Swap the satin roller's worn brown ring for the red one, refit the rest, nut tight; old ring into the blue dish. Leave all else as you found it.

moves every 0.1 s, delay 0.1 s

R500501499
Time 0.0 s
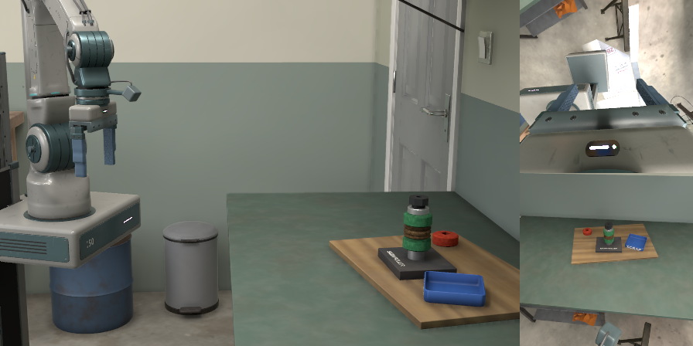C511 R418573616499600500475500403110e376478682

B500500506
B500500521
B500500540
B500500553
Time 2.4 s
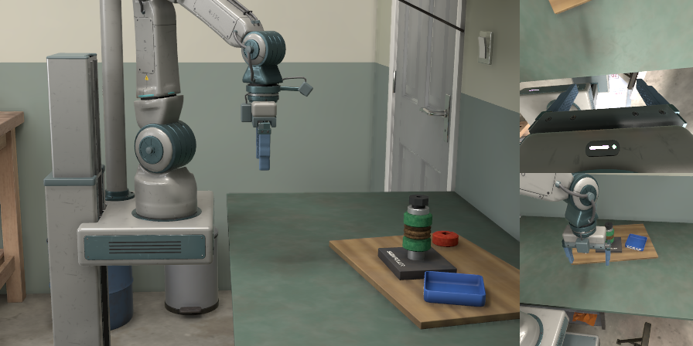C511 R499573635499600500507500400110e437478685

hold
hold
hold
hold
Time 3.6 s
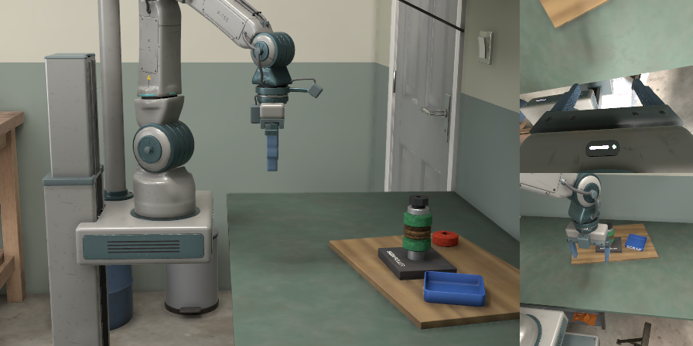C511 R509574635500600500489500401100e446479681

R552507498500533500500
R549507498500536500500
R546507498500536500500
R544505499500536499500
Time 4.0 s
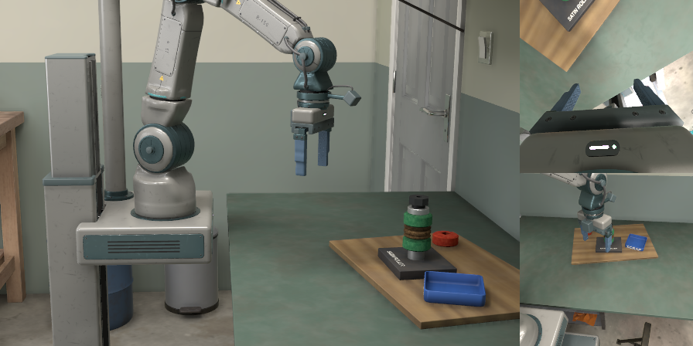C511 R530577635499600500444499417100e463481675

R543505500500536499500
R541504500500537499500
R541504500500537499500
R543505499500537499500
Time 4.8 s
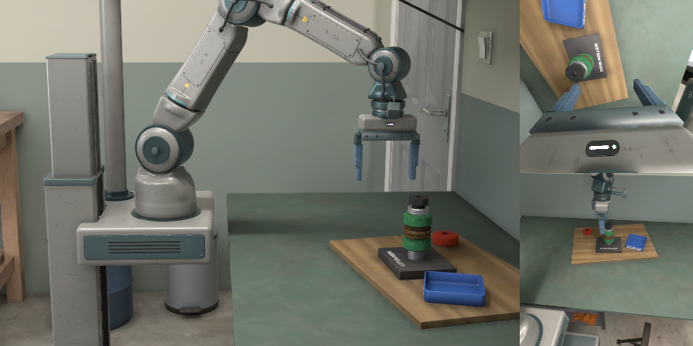C511 R568581635499600500400499505100e494495673

R537505499500519499500
R522503499500511499500
R511501499500505499500
R504501500
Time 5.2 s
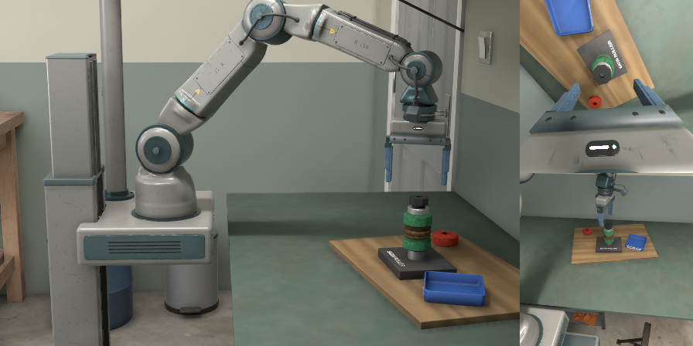C511 R580583635499600500403499525100e503502672

hold
hold
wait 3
R498499499
hold
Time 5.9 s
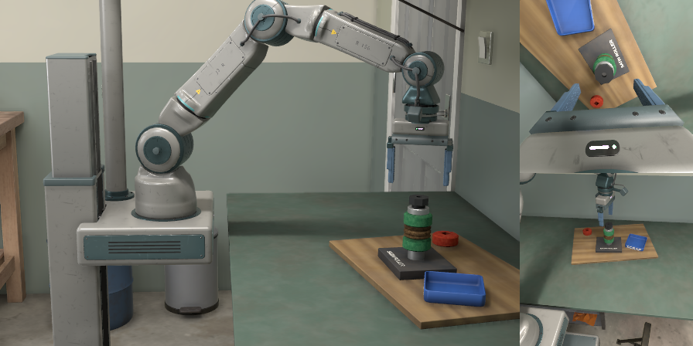C511 R580583635500600500403500525100e503502672

R498500498
hold
hold
R499506494500500500460
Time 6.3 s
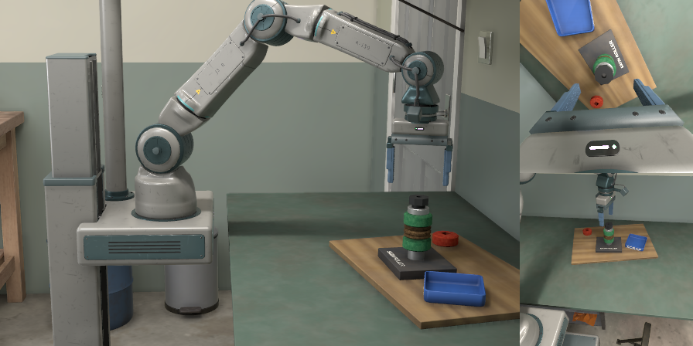C511 R580583635500600500403500525100e503502672

R499514490500499500500
R499524490
R499528495500499500500
R499522499
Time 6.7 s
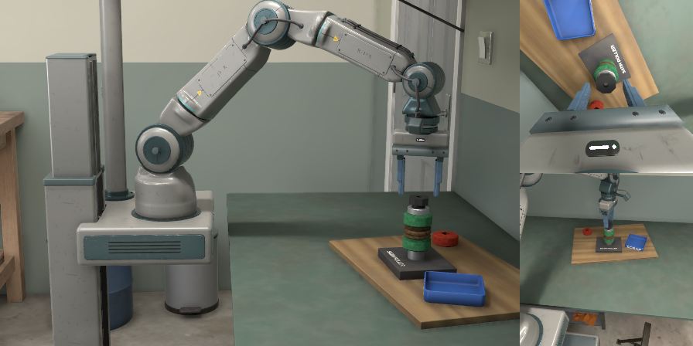C511 R580591631500600500403500524060e506505670

R499511500
R499504500
R499501500
hold
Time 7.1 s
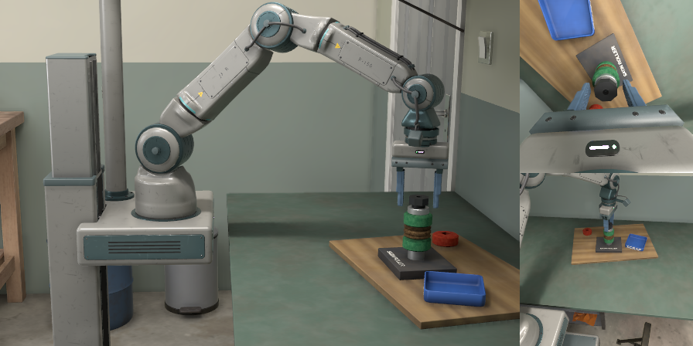C511 R580594632500600500403500523060e506505670

R499500500500500500460
R499500500500500500460
R499500500500500500460
R498500500500500500490
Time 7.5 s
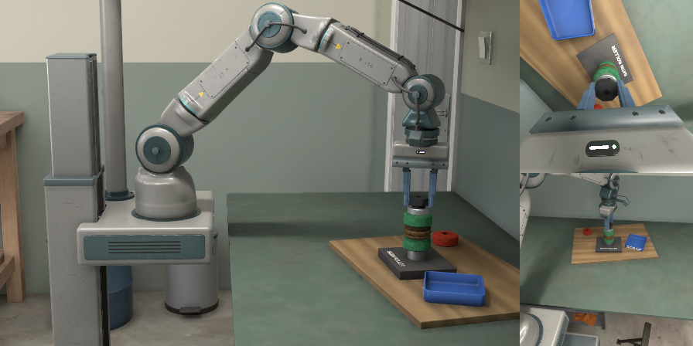C511 R580594632500600500403500523038e506505670

R498500500500500500490
R498500500500500500490
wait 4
R498500500500484500500
R498500500500467500500
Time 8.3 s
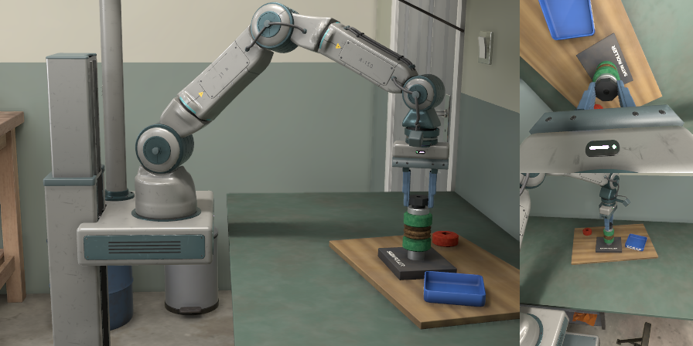C511 R580594632500600500401500516038e506505669

R498500500500453500500
R498500500500447500500
R498500500500444500500
R498500500500443500500
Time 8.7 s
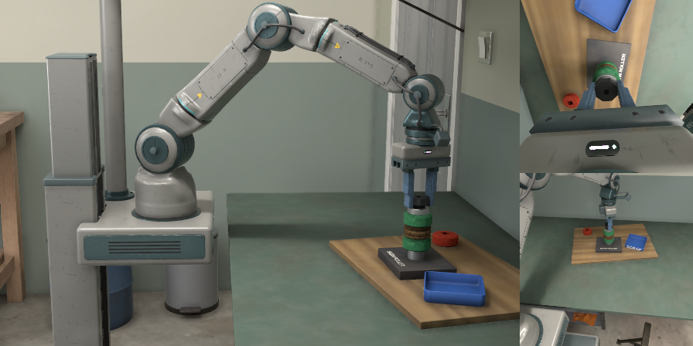C511 R580594632500600500414500448038e504505665

R498500500500443500500
R498500500500443500500
R498500500500443500500
R497500500500443500500
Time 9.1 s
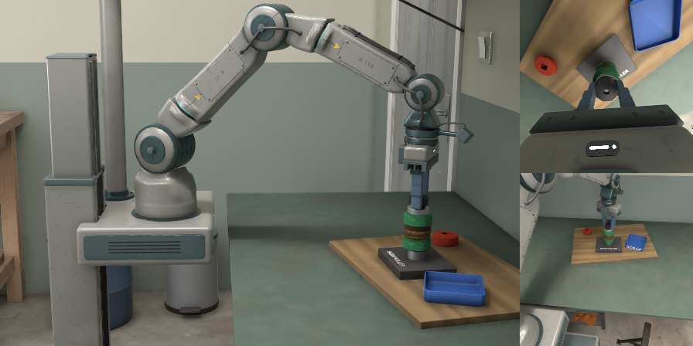C511 R581594632500600500478500402038e502505660

R497500500500443500500
R497500500500443499500
R497500500500444499500
R497500500500444499500
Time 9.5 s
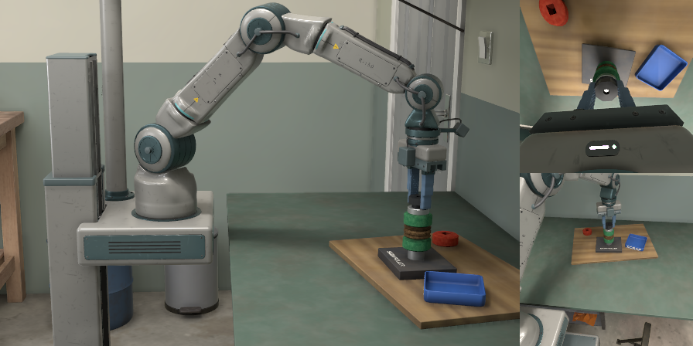C511 R580594632500600500554500416038e500505654

R497500500500443499500
R497500499500443499500
R497500499500443499500
R497500499500443499500
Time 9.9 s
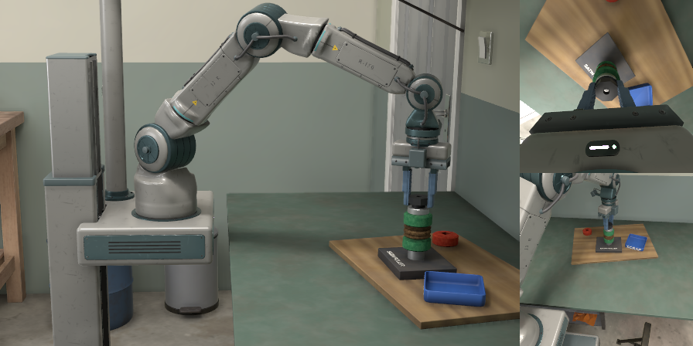C511 R580594632499600500598501480038e498506649

R497500499500443499500
R497500499500444499500e494507481
R497500499501450499500
R498500499501458499500
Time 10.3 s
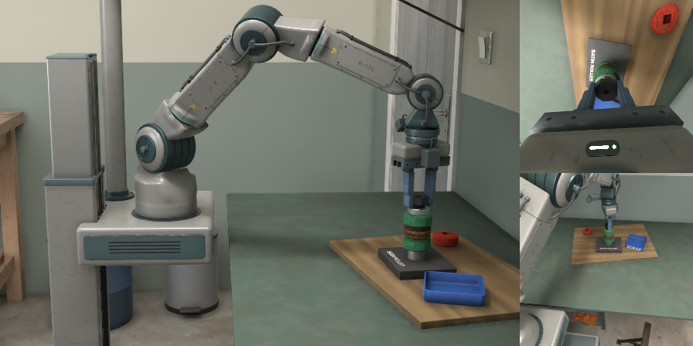C511 R580594632499600500584501554038e496508643

R498500499501474499500
hold
R498500499501498499500
hold
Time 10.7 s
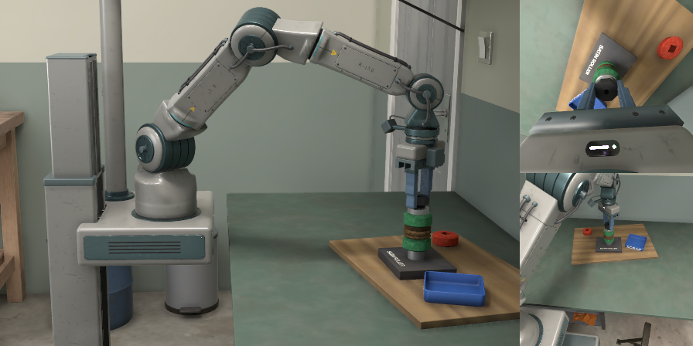C511 R580594632499600499570501572038e496509641

R498500499501500499512
hold
R499500499501503499500
R499500499500516500500
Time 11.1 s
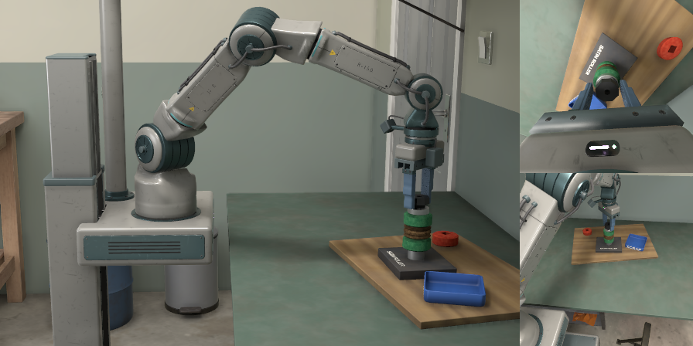C511 R580594632500600500571500571050e495509641

R499500499500532500500
R499500500500546500500
R499500500500554500500
R500499500500557500500
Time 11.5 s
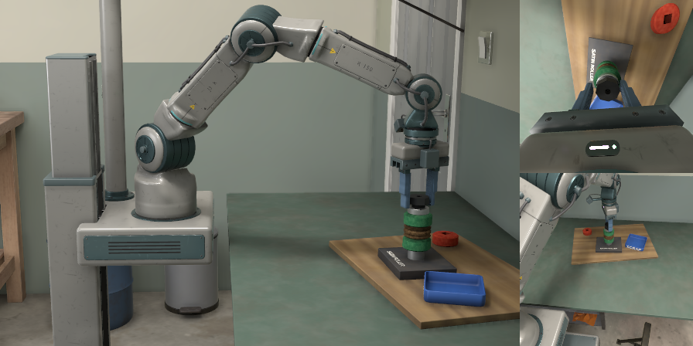C511 R580594632500600500598500520050e497507645

R499500500500557500500
R499500499501557500500
R499500499501558500500
R499499500500558500500
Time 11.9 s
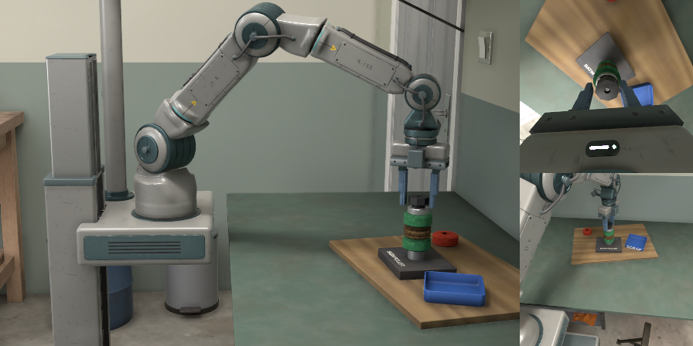C511 R580594632500600501582500442050e499505651

R499500500500557501500
R499500500500557500500
R500500499500557500500
R499500500500558500500
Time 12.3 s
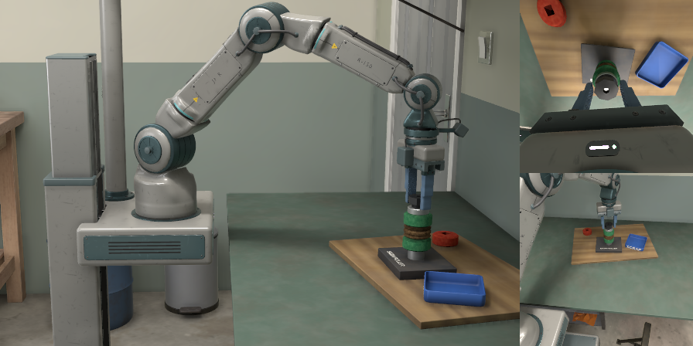C511 R580594632500600500514500401050e501505657

R499500500501558500500
R499500500501557500500
R499500499500557500500
R499500500500557501500
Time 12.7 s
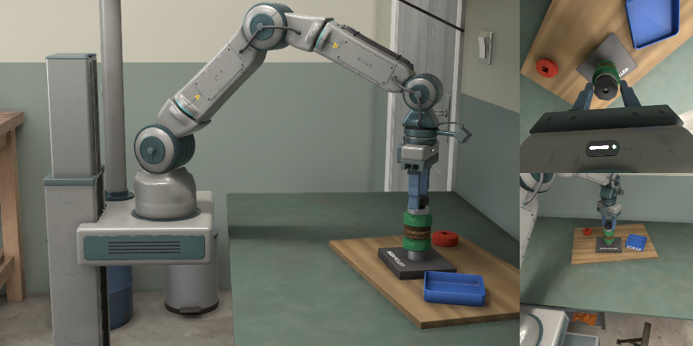C511 R580594632500600500437500422050e503504663

R499500500500557500500
R499500499500557500500
R499500499500558500500
R499500500500558500500
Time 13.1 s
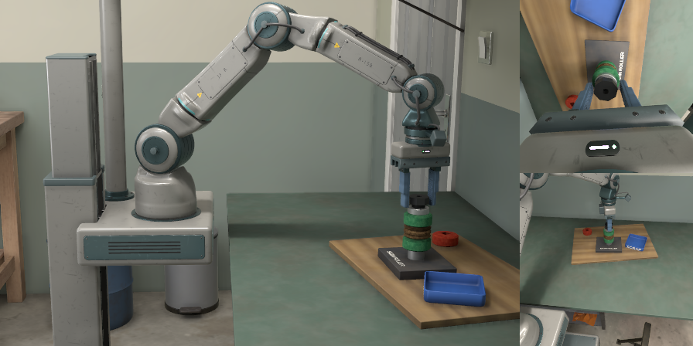C511 R580594632500600500400500493050e506505668

R499500500500557500500
R499500499500557500500
R499500499500557500500e507504509
R499500500500558499500
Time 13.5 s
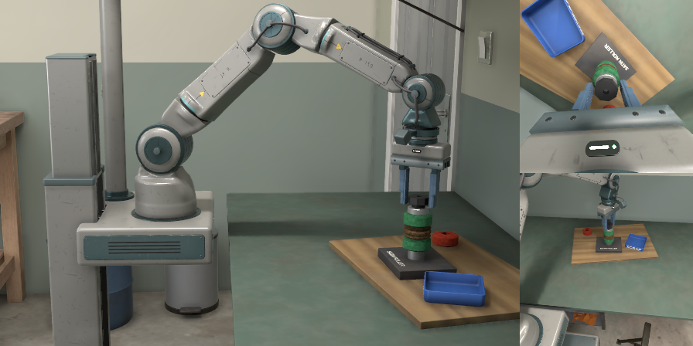C511 R580594632500600500426500568050e508506673

R499500500500557499500
R499500500500551500500
R499500499501542500500
R499500499500526500500
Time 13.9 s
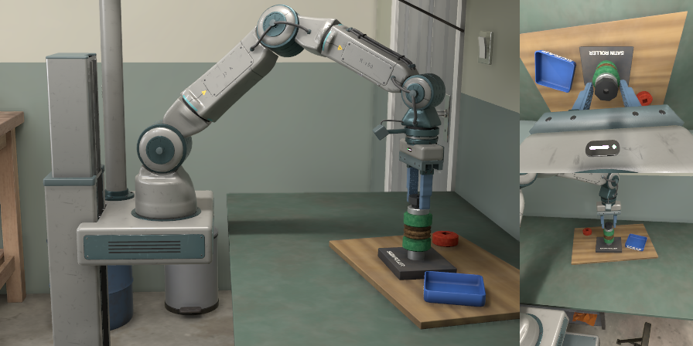C511 R580594632500600500490500599050e510508678

R499500499500510500500
hold
R499500499500499500460
R498500500500500500460
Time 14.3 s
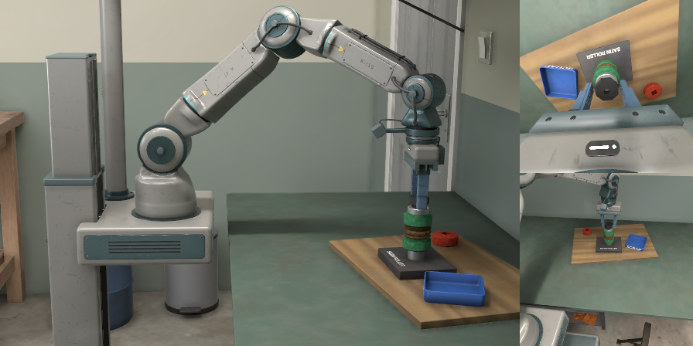C511 R580594632500600501499499600038e511508679

R499500499500500500462
hold
R499500499500497500500
R499500499500484500500
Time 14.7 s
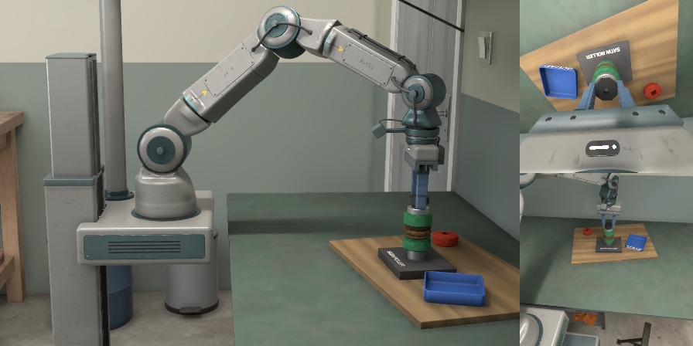C511 R580594632500600501498499600038e511508678

R499500499500468500500
R499500499500454500500
R499500499500446500500
R499500499500443499500
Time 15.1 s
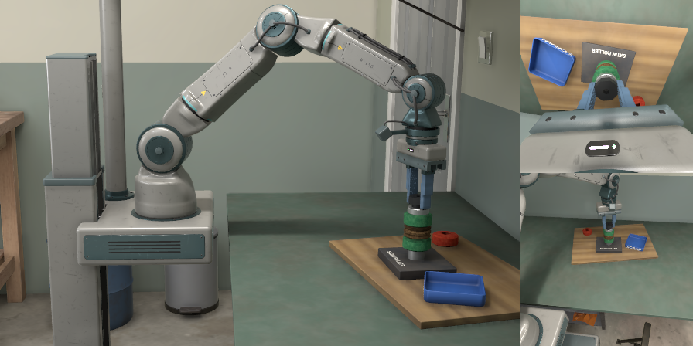C511 R580594632500600501443499582038e509507674

R498500499500443499500
R498500499500443499500
R498500500500442499500
R498500500500442499500
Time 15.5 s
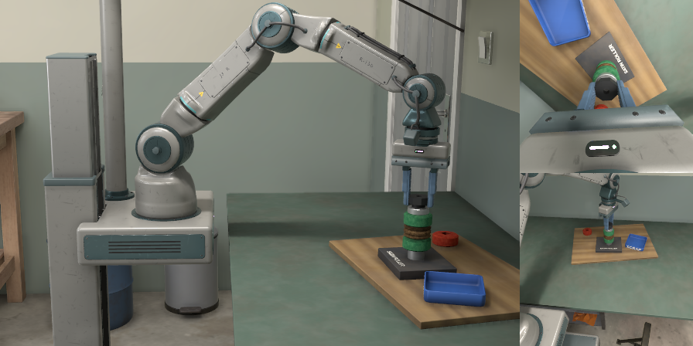C511 R580594632500600500401499514038e506505669

R498500500500442499500
R498500500500443499500
R498500500500443499500
R498500500500442499500
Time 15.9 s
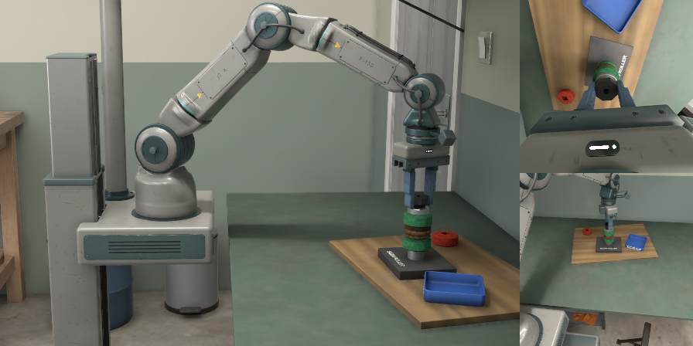C511 R580594632499600500422500438038e504505664

R498500500500442499500
R498500500500442499500
R498500500500443499500
R498500500500443499500
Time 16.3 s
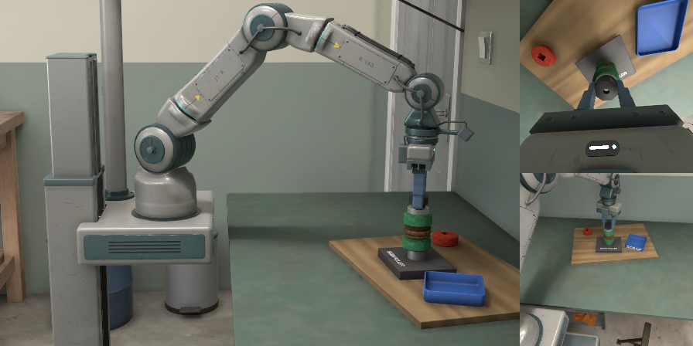C511 R580594632499600500492500400038e502505659

R498500499501442499500
R498500499501442499500
R498500499500443499500
R498500500501443499500
